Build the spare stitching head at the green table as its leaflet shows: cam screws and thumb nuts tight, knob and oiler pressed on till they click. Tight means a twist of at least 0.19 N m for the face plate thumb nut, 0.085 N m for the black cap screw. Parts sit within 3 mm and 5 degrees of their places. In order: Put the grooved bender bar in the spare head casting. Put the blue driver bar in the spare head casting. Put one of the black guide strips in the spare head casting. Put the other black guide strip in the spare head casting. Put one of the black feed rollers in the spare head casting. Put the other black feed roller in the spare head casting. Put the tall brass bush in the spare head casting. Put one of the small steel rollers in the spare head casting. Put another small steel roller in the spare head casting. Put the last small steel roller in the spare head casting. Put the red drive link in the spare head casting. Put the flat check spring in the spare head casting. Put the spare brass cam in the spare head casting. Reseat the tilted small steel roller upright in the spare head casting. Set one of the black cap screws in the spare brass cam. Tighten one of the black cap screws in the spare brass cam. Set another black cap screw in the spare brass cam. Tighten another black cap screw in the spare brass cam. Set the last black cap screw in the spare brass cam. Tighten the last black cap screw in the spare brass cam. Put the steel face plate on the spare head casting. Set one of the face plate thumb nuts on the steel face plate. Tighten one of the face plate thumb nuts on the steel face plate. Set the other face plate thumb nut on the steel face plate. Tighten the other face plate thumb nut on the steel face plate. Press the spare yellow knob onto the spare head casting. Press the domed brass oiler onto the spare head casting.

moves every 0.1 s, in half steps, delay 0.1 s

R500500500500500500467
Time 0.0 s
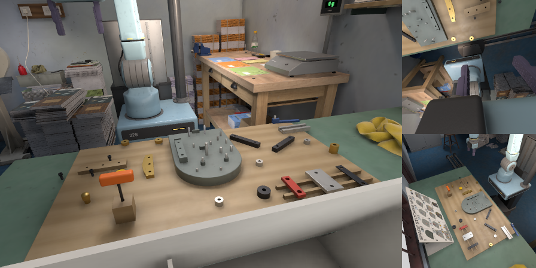C526 R442504392500600500402500478072e437441473

R510506503500504500500
R525514504500508500500
R552526508500516500500
R577540512500526500500
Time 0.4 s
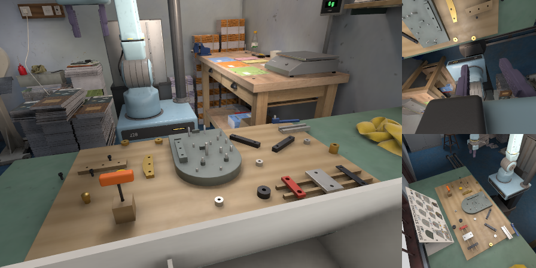C526 R446506393500600500402500482044e437441473

R595550516500532500500
R600552519500534500500
R600552519500534500500
R601552517501534498500
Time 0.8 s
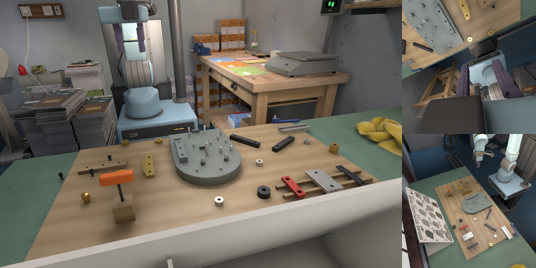C526 R466516397499600500400499506039e439442470

R601552517501534498500
R601552517500534500500
R601552517500534500500
R601552517498534499500
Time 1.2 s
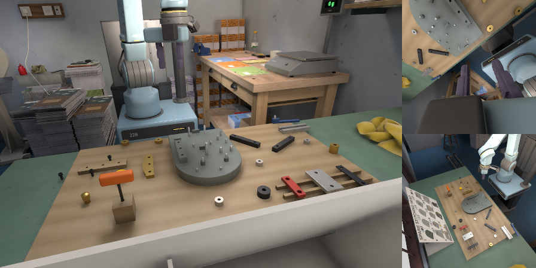C526 R488528400499600501405499531039e446443463

R600552519498534499500
R598552518500534500500
R599552516501534498500
R599552516501534498500
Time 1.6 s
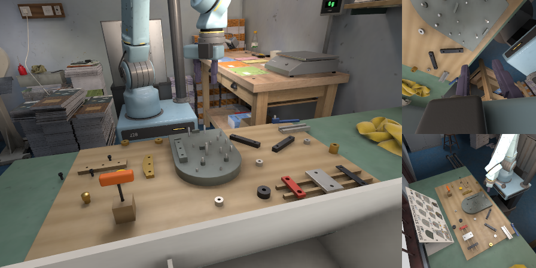C526 R510539404499600500416499554039e457447453

R601552517500534500500
R602554515498534499500
R602552515498534499500
R601552517500534500500
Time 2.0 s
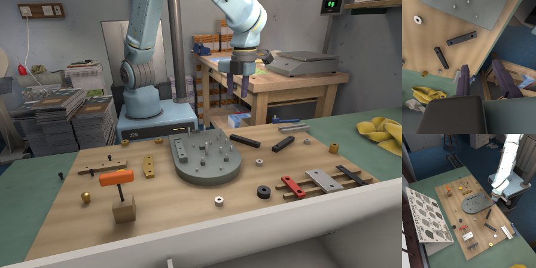C526 R532551408500600500432500574039e473455446

R600552514500534500500
R598552513499534497500
R599552516499534497500
R599552516500534500500
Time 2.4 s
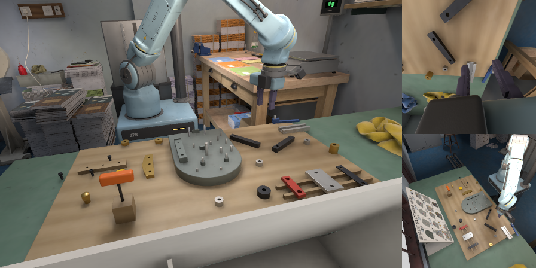C526 R554562412500600500454500589039e491466444

R597552515500532500500
R590552512498530499500
R569544510498524499500
R540530504500514500500
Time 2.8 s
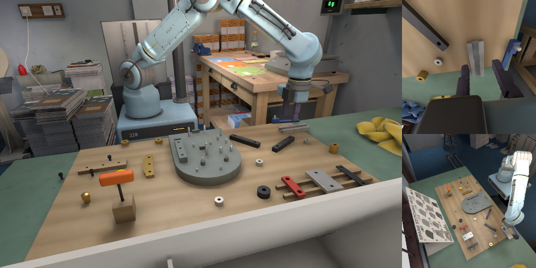C526 R574574416499600500476500597039e509481445

R516514499
hold
R501500498499500497500
hold
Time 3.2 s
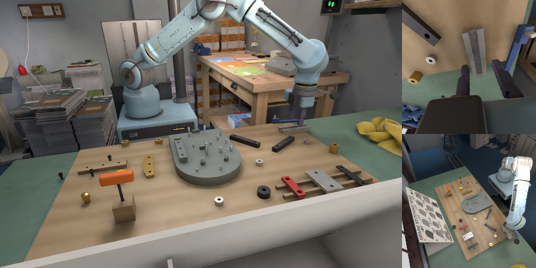C526 R578577416499600500479500598039e513487446

hold
R500502500
R498512499
R497522496499500502500
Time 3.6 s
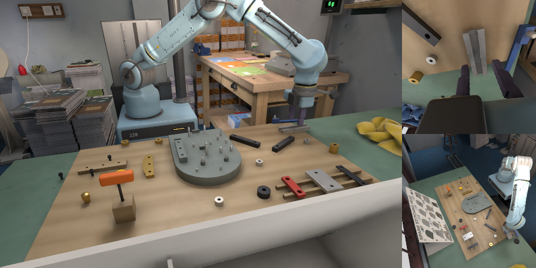C526 R577577416500600500479500598039e513486446

R497526496
R500526500
R499520502
R499512502
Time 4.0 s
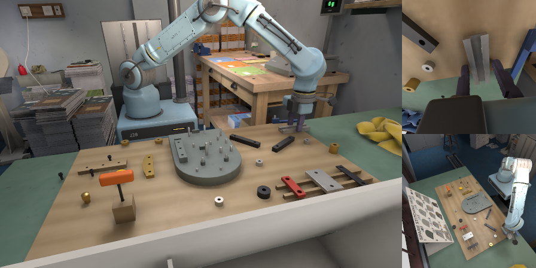C526 R577583415499600500479500598039e515489445

R499506502
hold
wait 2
R500500500500500500461
hold
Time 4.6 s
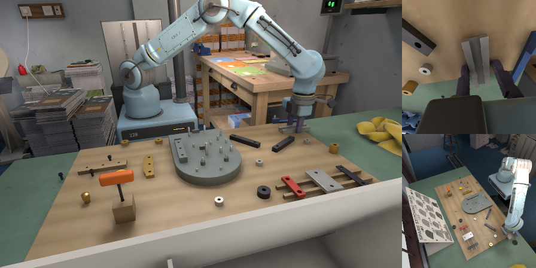C526 R577584416499600500479500598039e515489445

hold
hold
hold
hold
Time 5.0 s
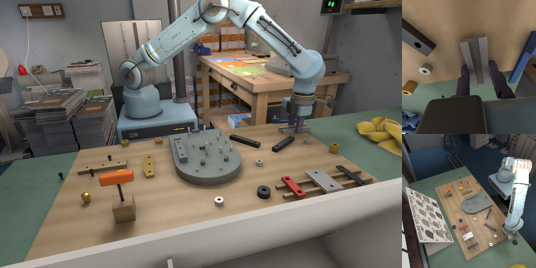C526 R577584416499600500479500598031e515489445

R500494500
R500484500e492492494
R498466499
R496448498500498500500
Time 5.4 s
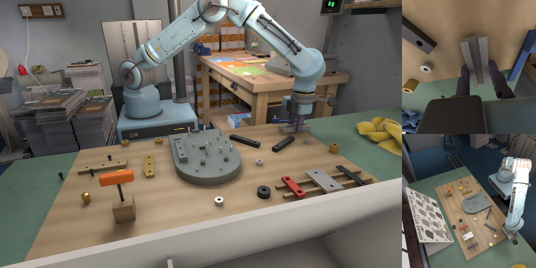C526 R577582416499600500479500598031e514489445

R479442496502486501500
R450452488502470501500
R421462479500454500500
R401470475500442500500
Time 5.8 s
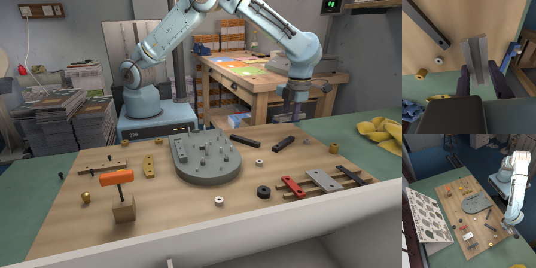C526 R569571414499600500464500593031e508481444

R390474474502436501500
R386474472502434501500
R388474473502432501500
R386474472500432500500
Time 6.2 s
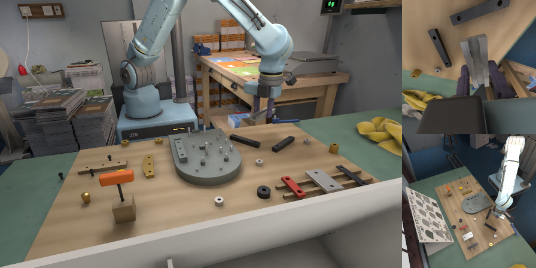C526 R546566408500600500425500566031e491468439

R387474470500432500500
R388474473502434501500
R388478473501434503500
R386482472499434502500e416474494
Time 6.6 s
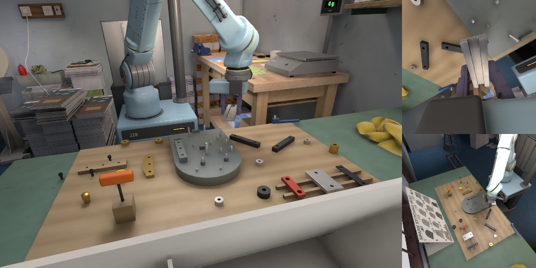C526 R521560402500600500402500520031e471458437

R401496475500442500500e430484492
R422520481500454500500e456496485
R456542489499472502500
R480554495501488503500
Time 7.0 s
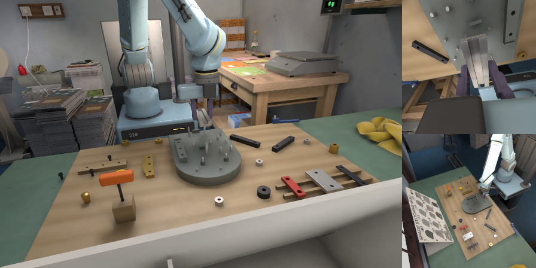C526 R502562398500600500402500481031e457454435

R495550497
R500538500500500500500
R499520502
hold
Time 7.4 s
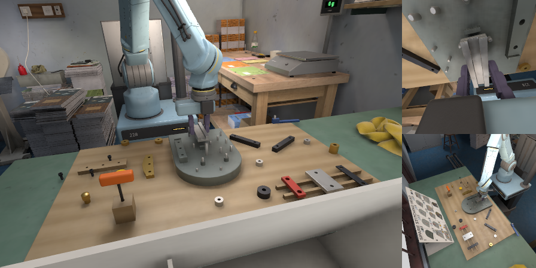C526 R501572397500600500402500478031e459458429

hold
R500498500
hold
R500502500
R500506500
R500508500
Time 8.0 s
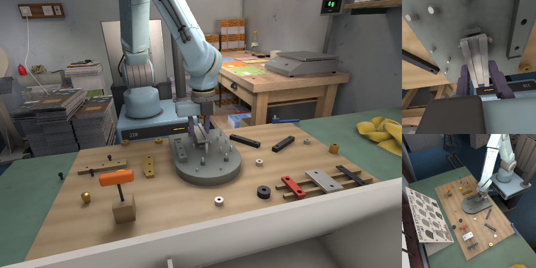C526 R501573397500600500402500478031e460459428

R500506500
hold
hold
hold
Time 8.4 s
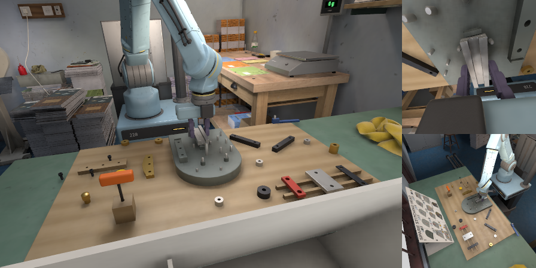C526 R501574397500600500402500478031e460460428

R499500502
hold
R500502500
R500504500
R500510500
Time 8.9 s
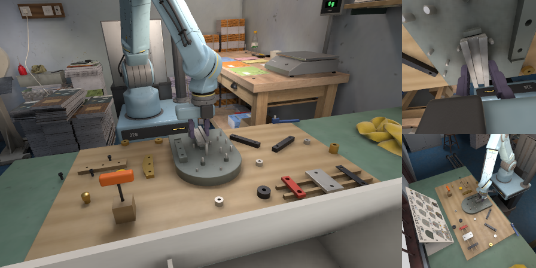C526 R501575397500600500402500478031e461460427

R499514502
R500510500
hold
hold
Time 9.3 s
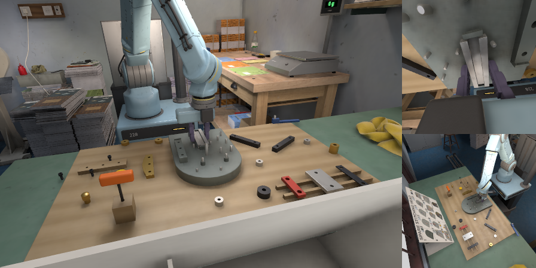C526 R501577397500600500402500478031e462461426

R500500500500500500510
R500500500500500500505
hold
hold
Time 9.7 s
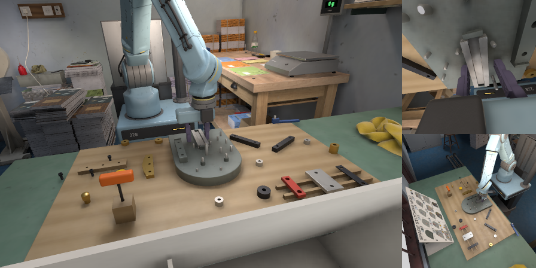C526 R501577397500600500402500478040e462461426

hold
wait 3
R500492500
R504480502500502500500
R517464511500512500500
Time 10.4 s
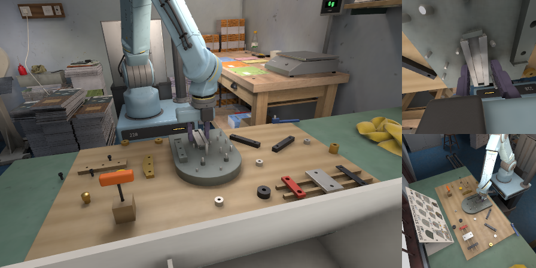C526 R501576397500600500402500478037e461461426

R535456520500524500500
R559462534500542500500
R579476544500558500500
R590490552500568500500
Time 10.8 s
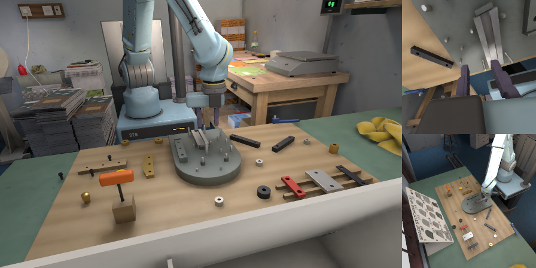C526 R510568403500600500400500503037e464457433

R594500554500570500500
R596506555500572500500
R596508555500572500500
R594508554500570500500
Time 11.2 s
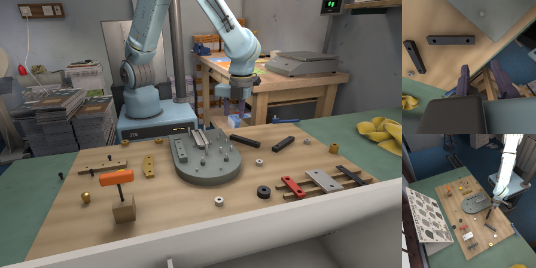C526 R531568415499600500416499554037e479459441

R594508554498572499500e564526537
R594506554498572499500
R594506554501572498500
R590510552501566498500
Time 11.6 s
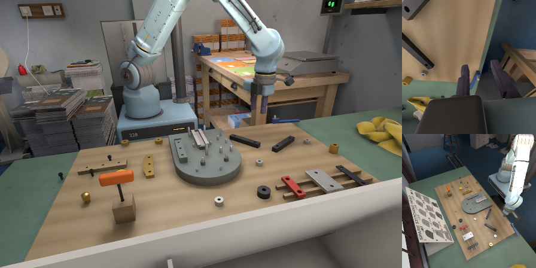C526 R552569426499600500456500590037e493465450

R578512546500558500500
R554512531500540500500
R526512515498520499500
R507508504
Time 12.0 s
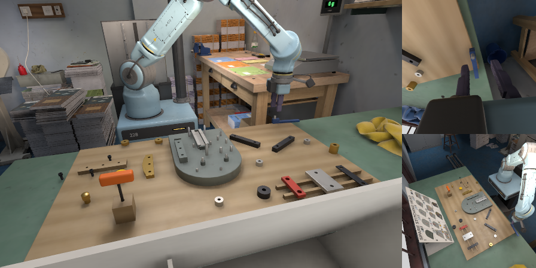C526 R566572435499600500491500600037e505472458

hold
R499500497501500498500
hold
hold
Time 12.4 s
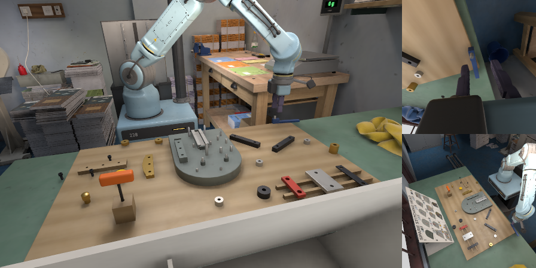C526 R567573435500600500493500600037e506473459

R500500500500500500482
hold
hold
hold
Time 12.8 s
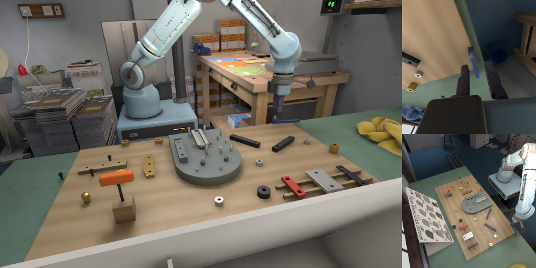C526 R567573435500600500493500600020e506473459

R500502500
R498516499
R498530499502500501500
R499536497
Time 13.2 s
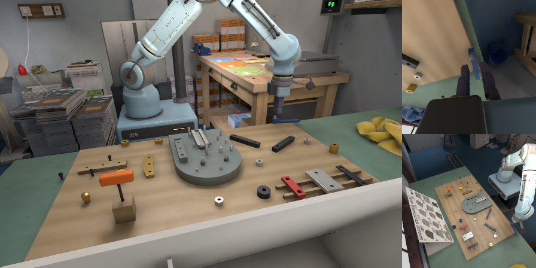C526 R566575435500600500493500600019e507473458

R500534500
R499528502
R499518502
R499508502
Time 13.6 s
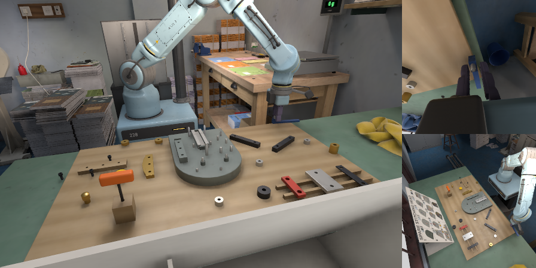C526 R566582435499600501493499600019e510477457

hold
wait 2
R500500500500500500481
hold
hold
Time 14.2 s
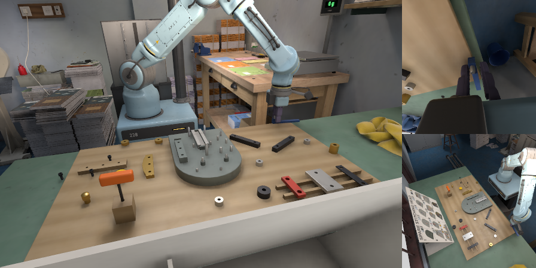C526 R566582435500600501493499600018e510477457

hold
hold
hold
R501496498
